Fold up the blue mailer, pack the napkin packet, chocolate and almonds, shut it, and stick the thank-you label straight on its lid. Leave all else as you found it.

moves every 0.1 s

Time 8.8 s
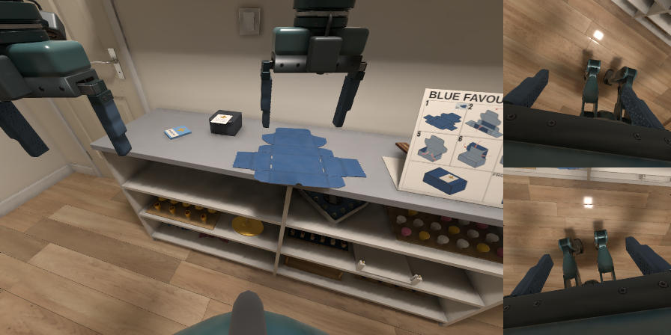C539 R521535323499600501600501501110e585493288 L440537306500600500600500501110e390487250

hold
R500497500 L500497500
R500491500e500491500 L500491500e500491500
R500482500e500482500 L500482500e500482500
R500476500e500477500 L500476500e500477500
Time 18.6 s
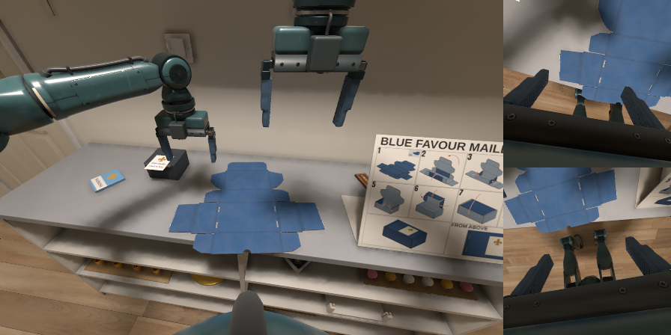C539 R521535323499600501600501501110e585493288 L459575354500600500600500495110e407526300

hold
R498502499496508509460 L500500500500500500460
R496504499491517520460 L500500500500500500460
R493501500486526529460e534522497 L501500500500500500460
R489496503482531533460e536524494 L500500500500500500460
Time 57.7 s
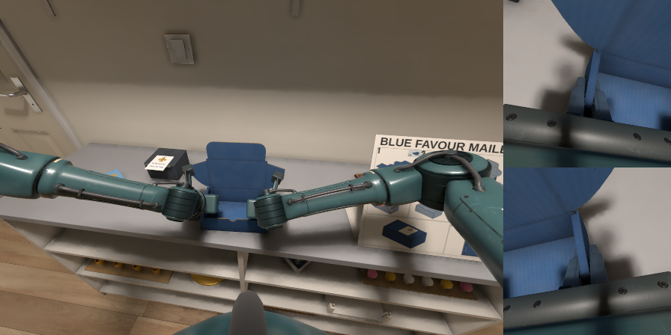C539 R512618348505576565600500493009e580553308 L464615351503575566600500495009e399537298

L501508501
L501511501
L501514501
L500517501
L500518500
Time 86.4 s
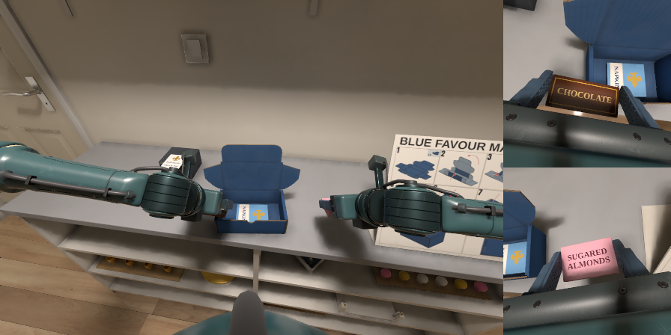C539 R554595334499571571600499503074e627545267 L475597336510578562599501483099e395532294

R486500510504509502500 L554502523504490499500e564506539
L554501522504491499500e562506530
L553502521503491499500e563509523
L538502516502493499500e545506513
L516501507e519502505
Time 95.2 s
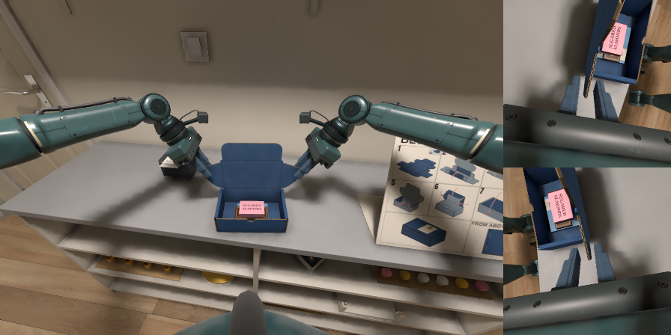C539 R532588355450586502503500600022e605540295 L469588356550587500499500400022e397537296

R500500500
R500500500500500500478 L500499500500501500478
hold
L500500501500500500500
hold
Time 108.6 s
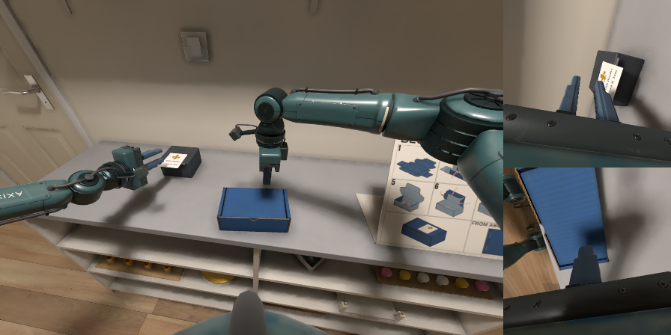C539 R511590348500600500503500600000e575530309 L426585376533522592497598478022e372544266

L501499500
hold
hold
L499521500502501500500e502513502
L498542500504502500500
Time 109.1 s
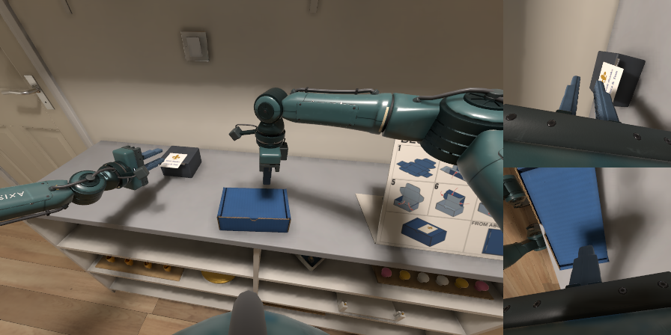C539 R511590348500600500503500600000e574530309 L426585376533521592497598479022e372546266

L499546504504502499500
L502528515505501499500
L504510521504500499478
R500500500 L503503514502500500500
hold
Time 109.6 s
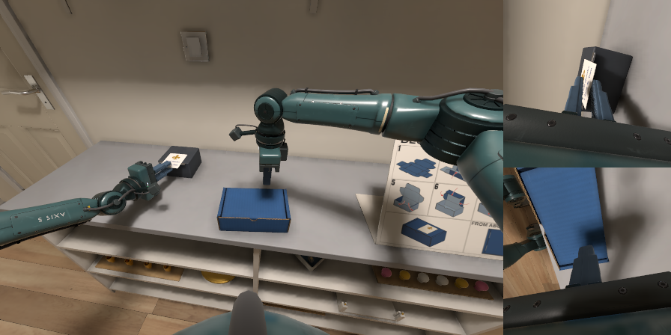C539 R511591348500600500503500600000e574530309 L426600382536514592498599486009e377557272

hold
hold
hold
hold
hold
L500495500501500500500
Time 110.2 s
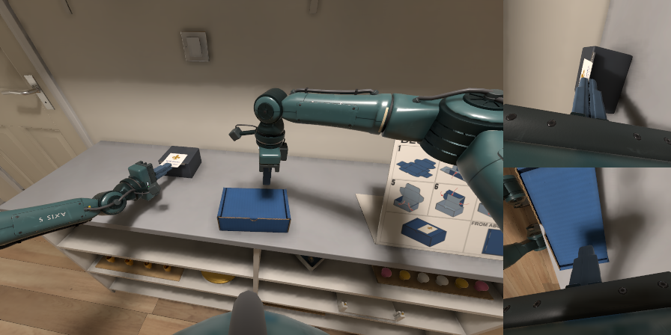C539 R511590348500600500503500600000e574530309 L426600382535514592498599486000e377557272

L500491501502500500500
L500489501503500500500
L502488500
L511484495498499500500
L524481488495499500500e497480501
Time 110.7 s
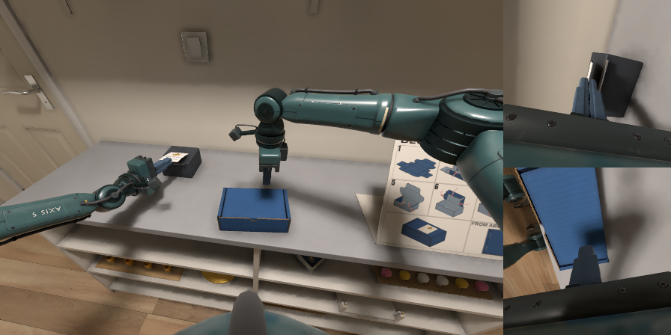C539 R511590348500600500503500600000e575530309 L430593381535513593499599486000e376555271

L537487480496499501500e501480507
L543497475498499501500e505488511
L545503473499498500500e508495514
L545502473499498500500
L547502473499498500500
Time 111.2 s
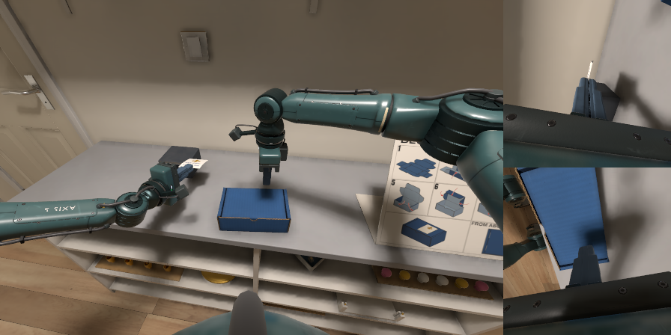C539 R511591348500600500503500600000e574530309 L453592368532517593498598483000e379550277

L547503473
R500500500 L546502473499499500500
L546501473499498500500e525508526
L546502473500498500500e531511528
L546502473500498500500e535515527
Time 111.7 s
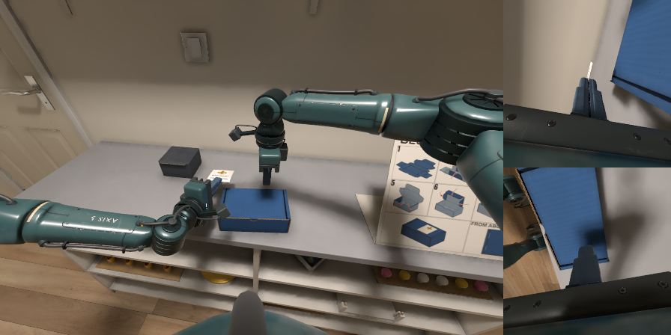C539 R511591348500600500503500600000e574530309 L477594353529519594498598481000e391555290

L546502473e538518525
L547501473499498500500e543519524
L546502473e547520521
L545502473499498500500e548521517
L539502477e544518512
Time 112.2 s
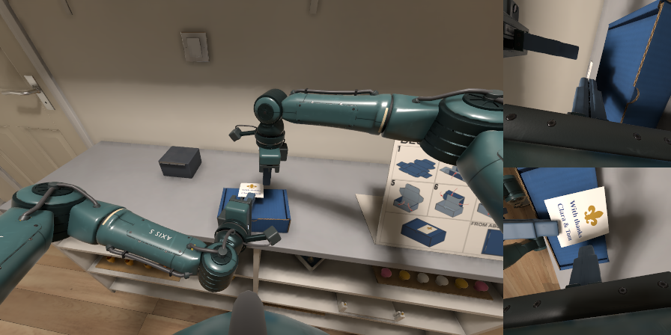C539 R511591347500600500503500600000e574530309 L501595338526520594499598479000e414565301

L530501482500499500500e536513508
L517500490
L506500497
hold
hold
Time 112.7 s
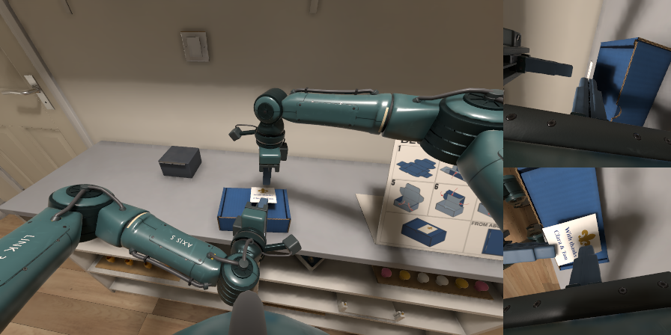C539 R511590347500600500503500600000e574530309 L508595335525520595499598479000e423568304

hold
hold
hold
L499500500
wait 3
R493511503500501500500 L498505499
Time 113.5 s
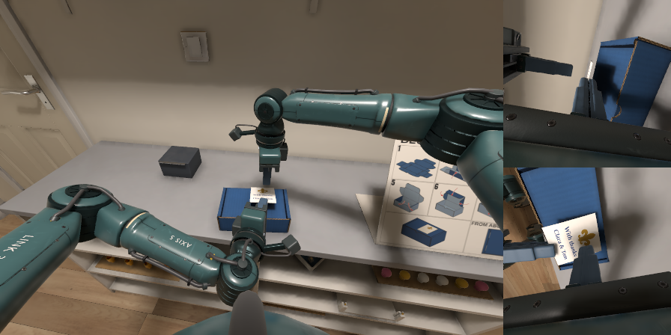C539 R510591348500600500503500600000e574530309 L507595335525520595499598479000e423568304

R486522505500503500500 L497509497
R489530503e488513504 L497510497
R496529501e495511502 L499507499
R500521500 L500506499
R500512500 L500506499
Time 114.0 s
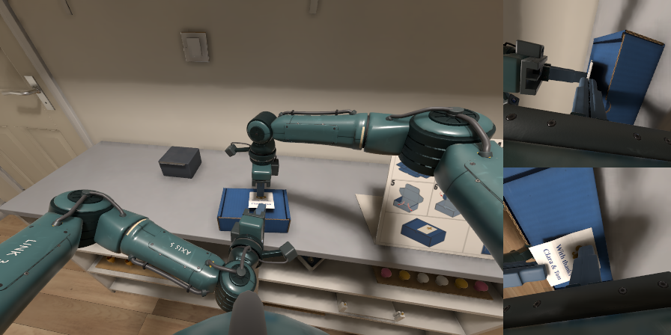C539 R507604349500600500505500600000e570536311 L506599334525520595499598479000e423571302

R500508500 L500504500
R500507500 L500501501500500500510
L500500501500500500508
hold
hold
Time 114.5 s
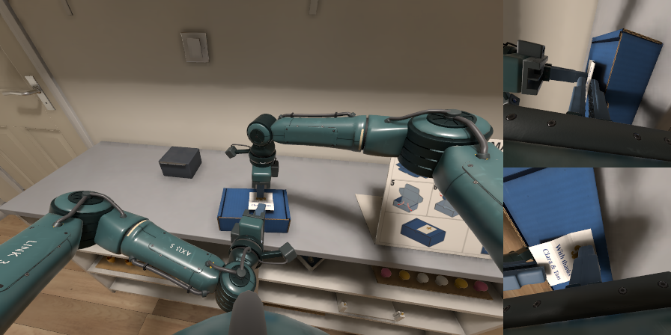C539 R507605349500600500505500600000e570537311 L506600334525520595499598479007e423571303

L500501500
L500501494
L499500488
L498498484
R500505500 L494495484499500500500
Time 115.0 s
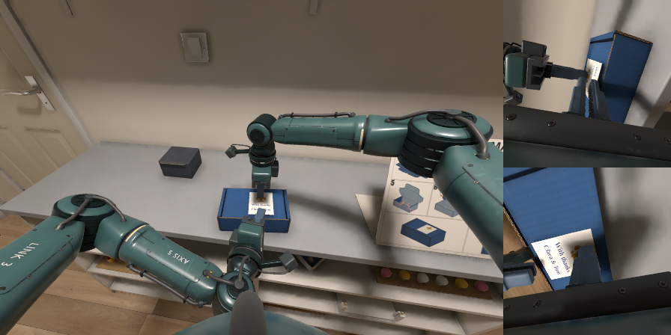C539 R507605349500600500505500600000e570537311 L506600329525520595499598479007e423573302

R500500500 L482491490497500500500e484492499
R500495498 L469487498495500500500e467482496
R500495490498500500500 L462485503494500500500e457476492
R499498483497500500500 L461486505493500500500e454474487
R499506487497500500500 L461489508492500501500e453473482
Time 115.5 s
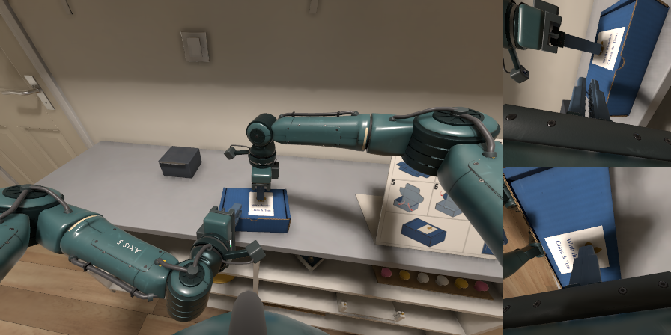C539 R506604344500600497505503600000e571536311 L489593328526530592499595469007e406564298

R500510496500500500500 L461491511492500501540e453472477
R501508500507500500500 L461492512491500500540e455470472
R501505500512500499500 L461492513491500500540
R501499500504500499500 L461491513491500501540
R500494497493500500500 L464492511492500501534
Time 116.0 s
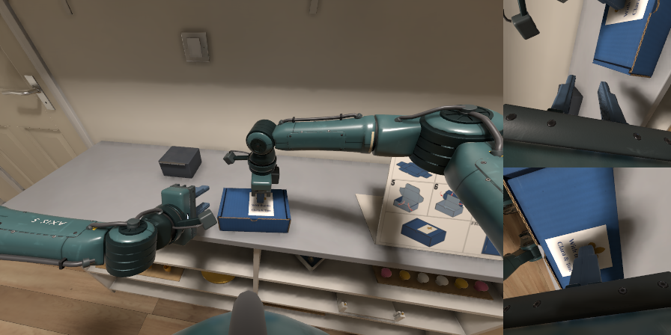C539 R507604344501600505506495600000e573535310 L468588334525544586497589455040e383549283

R499494484491500501500 L477494506495500500500
R498499471494500501500e505498499
R499507477497500500500e504500499 L500500500
R500511492500500500500e501503500
R500509499507500500500e503498499
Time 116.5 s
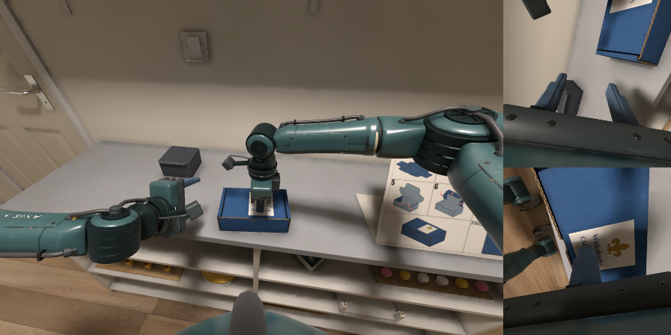C539 R506605336500600499506501600000e574536310 L464587335526547585498588452060e378545276

R500505500513500499500e503495499
R500505500510500499500e503497499
Re500500500
hold
hold
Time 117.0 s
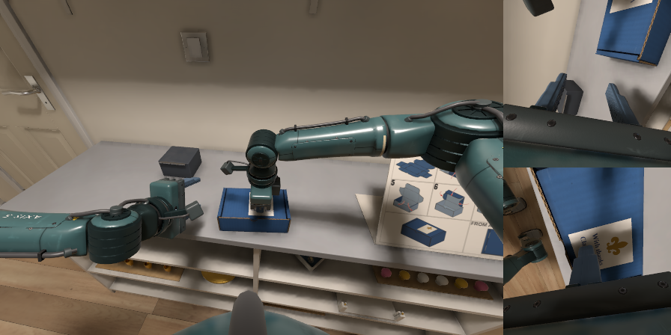C539 R506605336501599511506489599000e575533310 L464587335525547585498588452060e378546277

R506483501499499500500
R515463502498499500500
R530457505497500501500
R544466505495500500540e536485484
R552472507494500500540e537490482
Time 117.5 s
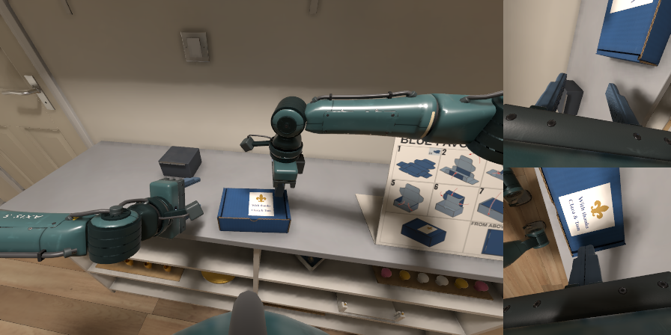C539 R521589337500600505505495600004e586527305 L464587335526547585497588452060e378546276

R549475506494500500540e533493482
R531485503496500500540e518495489
R511495501498500500540e506498496
R501500501499500499533
hold
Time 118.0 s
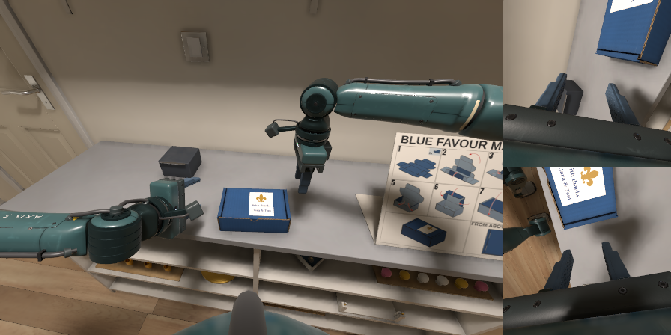C539 R532584338500600500505500600049e595525300 L464587335525547585498588452060e378546276

hold
hold
hold
hold
hold
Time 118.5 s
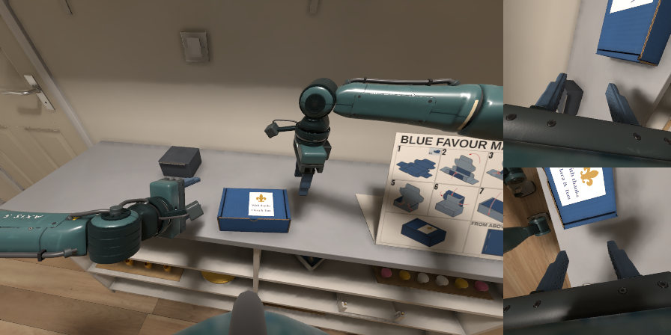C539 R532584338500600500505500600060e595525300 L464587335525547585498588452060e378546276

hold
hold
hold
hold
hold
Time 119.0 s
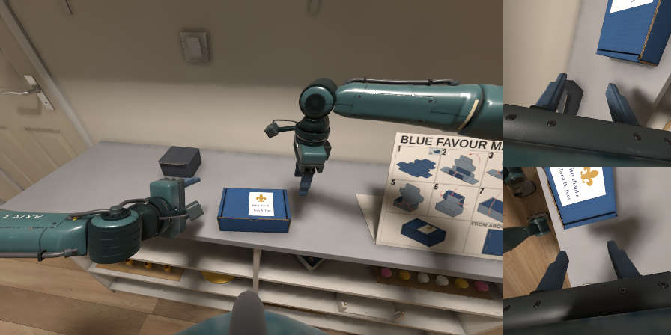C539 R532584338500600500505500600060e595525300 L464587335525547585498588452060e378546276

done
